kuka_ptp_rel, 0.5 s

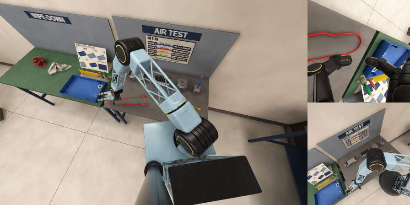R joints -30 69 17 95 1 -9 -56, 605 572 85, 21 45 -87, 0 89 46, 31, tips 0 -28 158, 30 125 157, 0 26 160, -30 125 157. Torso joints 812. Camera 3 195 1092, 45 -6 -89, -13 -99 0

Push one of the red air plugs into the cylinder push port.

PTP_REL {A1 16.44, A2 4.54, A3 8.78, A4 9.63, A5 -17.42, A6 -17.78, A7 14.99}
GRIP(30.6)
